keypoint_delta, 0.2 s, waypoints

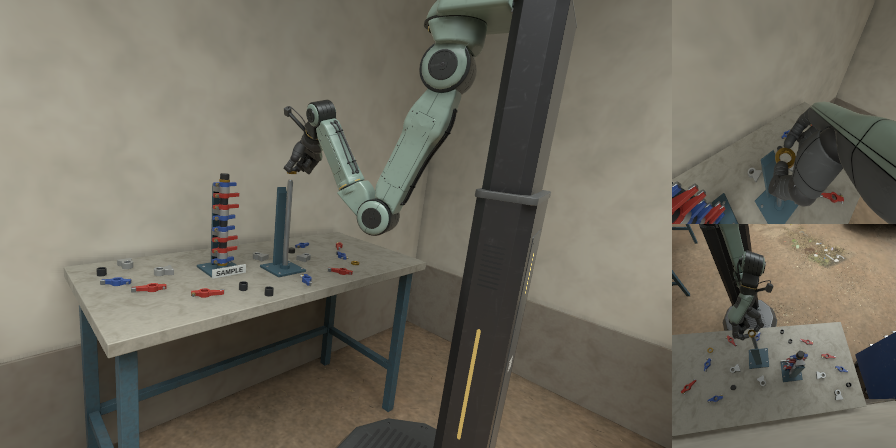R -143 117 1287, -50 86 11, 30 5 95, 14, tips 23 32 129, 23 78 131, 8 53 78, -14 51 69. Base. Camera 1205, 2 21 98, 100 -9 0

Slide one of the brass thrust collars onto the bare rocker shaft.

R499508499501500504498500496t500501499i500496499m500500502r500499502
